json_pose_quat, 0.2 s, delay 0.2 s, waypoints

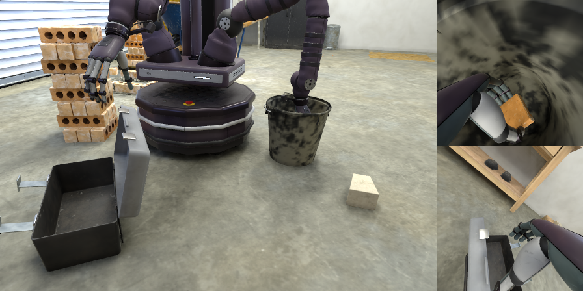R 674 49 427, 0 0 -100, 100 0 0, 114, tips 15 -24 137, 21 109 141, 4 109 141, -13 110 136, -28 111 118. L 77 502 119, -29 -41 -87, -45 -74 50, 61, tips 15 -5 140, 21 -81 141, 4 -81 141, -13 -81 136, -27 -78 121. Camera 1350 582 649, -85 -29 -43, -32 95 0
{"right": {"position": [0.674, 0.049, 0.427], "rotation": [0.000, 0.707, 0.707, -0.002], "gripper": 0.114, "thumb": [0.015, -0.024, 0.137], "index": [0.021, 0.109, 0.141], "middle": [0.004, 0.109, 0.141], "ring": [-0.013, 0.110, 0.136], "little": [-0.028, 0.111, 0.118]}, "left": {"position": [0.077, 0.502, 0.119], "rotation": [0.243, 0.929, -0.264, -0.087], "gripper": 0.061, "thumb": [0.015, -0.005, 0.140], "index": [0.021, -0.081, 0.141], "middle": [0.004, -0.081, 0.141], "ring": [-0.013, -0.081, 0.136], "little": [-0.027, -0.078, 0.121]}}

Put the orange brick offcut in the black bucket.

{"right": {"rotation": [0.000, 0.707, 0.707, -0.001]}, "left": {"position": [0.069, 0.497, 0.059], "rotation": [0.214, 0.943, -0.255, -0.028], "gripper": 0.047, "thumb": [0.015, -0.034, 0.136], "index": [0.021, -0.064, 0.137], "middle": [0.005, -0.072, 0.139], "ring": [-0.012, -0.075, 0.135]}}
